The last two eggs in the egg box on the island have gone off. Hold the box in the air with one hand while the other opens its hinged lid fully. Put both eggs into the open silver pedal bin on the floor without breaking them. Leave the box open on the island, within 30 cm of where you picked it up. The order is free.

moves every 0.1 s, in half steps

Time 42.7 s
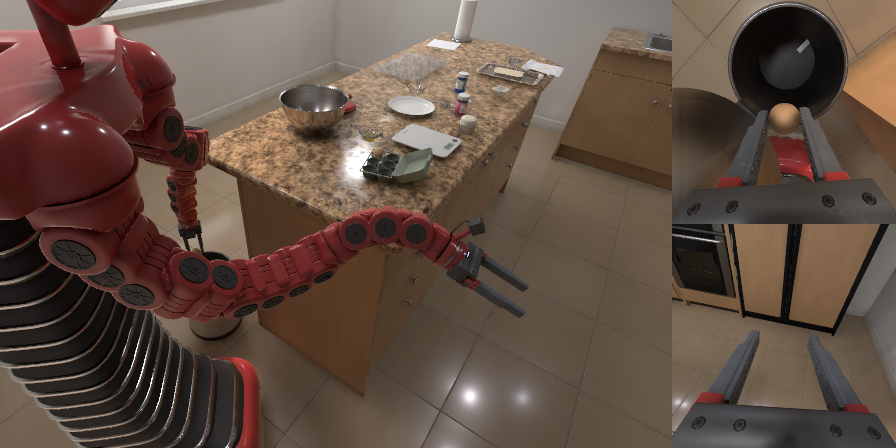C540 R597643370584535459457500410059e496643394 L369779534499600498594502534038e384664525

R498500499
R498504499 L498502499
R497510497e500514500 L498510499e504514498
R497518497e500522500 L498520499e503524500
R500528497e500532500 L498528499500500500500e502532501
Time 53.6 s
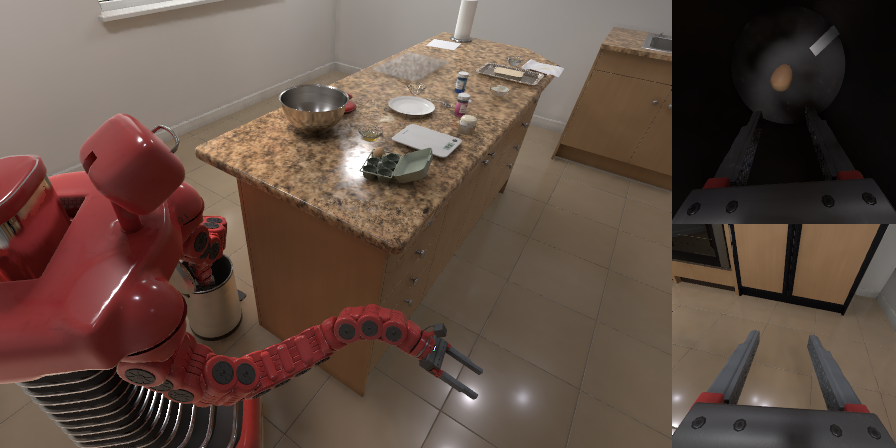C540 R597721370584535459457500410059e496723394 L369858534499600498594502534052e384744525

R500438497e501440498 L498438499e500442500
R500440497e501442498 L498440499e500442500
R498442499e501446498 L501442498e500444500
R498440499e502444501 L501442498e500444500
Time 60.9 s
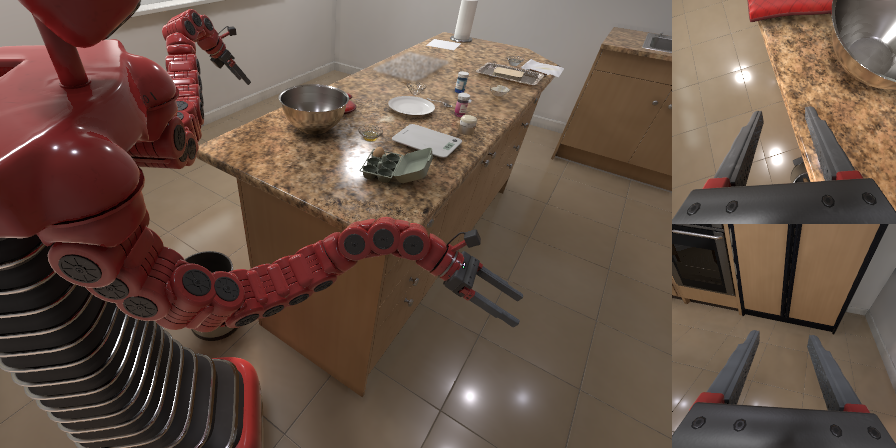C540 R597650370584535459457500410059e496650394 L422631618545581539564501423052e392598548

L623428475517524501500
L625436469514526502500
L629444461513526500500e565480497
L630452457510528501500
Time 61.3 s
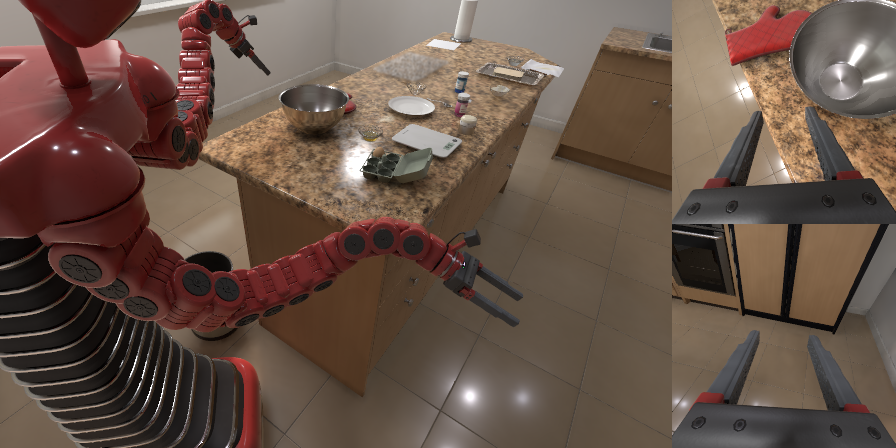C540 R597650370584535459457500410059e496650394 L443621614549578539553509415052e403594547

L630460450508528499500
L631468443507528498500
L631478437506528499500
L629486433503530500500
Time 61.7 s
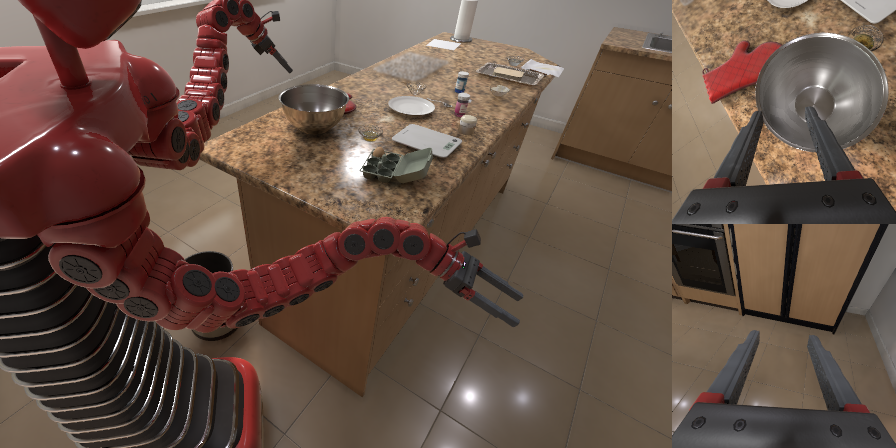C540 R597650370584535459457500410059e496650394 L465615605555576534539513409052e414593545

L627496429503530500500
L622502425500530500500
L622510419500530500500e564506486
L619516417497530500500e557500485
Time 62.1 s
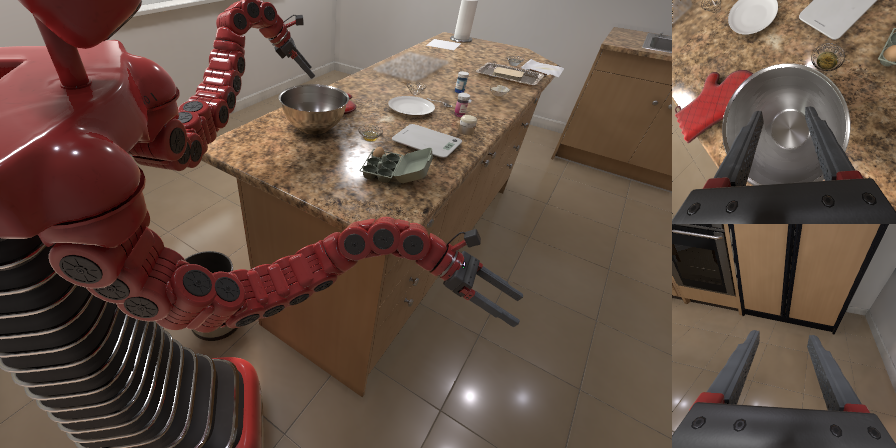C540 R597650370584535459457500410059e495650394 L487616593560577524522514403052e426593543

L616524414496530502500e557498482
L610530412495530503500
R498498499 L607536409495528503500
L604542410495528503500
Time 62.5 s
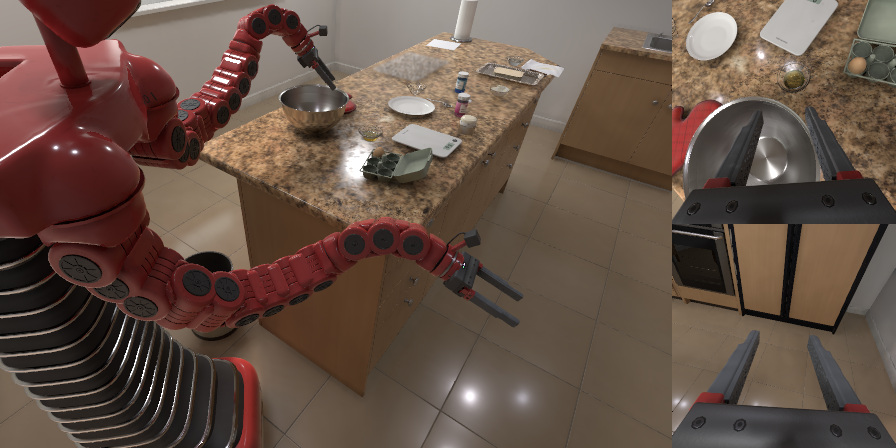C540 R597650370584535459456500410059e495650394 L506621579561578512505511401052e436593540

R498498499 L601546407493528505500
L596550406495528506500
L593554403494528508500
L585562404494528508500
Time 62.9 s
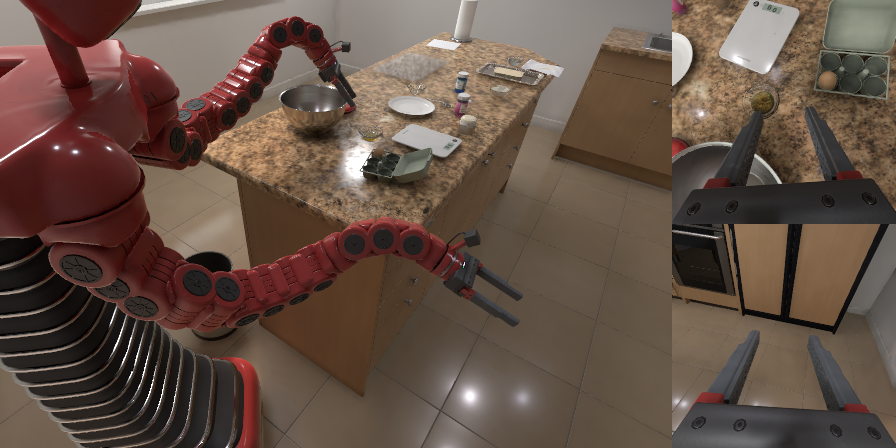C540 R597650370584535459457500410059e495650394 L521629566560580501491508401052e448595535

L581566406494526508500
R498496499 L571566408495524509500e573514465
L562564413495522509500e571522465
L549556426497520510500e569524467
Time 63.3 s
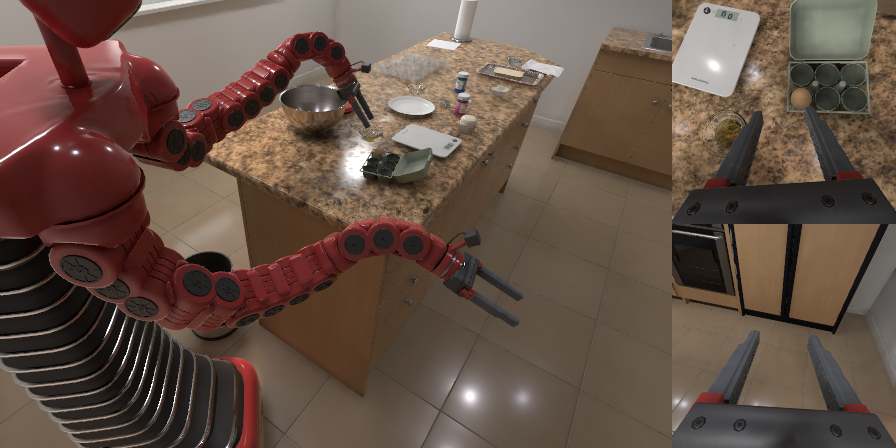C540 R597650370584535459457500410059e495650394 L536641549554583488474503403052e459597530

L536546441496516507500
L521528463
hold
hold
